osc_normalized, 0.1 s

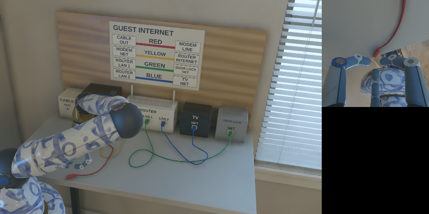R 336 -42 49, -24 20 -95, -85 -51 11, 24, tips 0 -20 133, 17 10 133, -17 10 133. Base. Camera -616 -497 848, 87 12 -47, 16 -99 4

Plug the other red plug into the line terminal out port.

[-0.011, -0.003, -0.018, 0.005, -0.003, 0.034, 0.67, 0.000, 0.000, 0.000, 0.000, 0.000, 0.000, 0.000, 0.000, 0.000, 0.000, 0.000, 0.000]
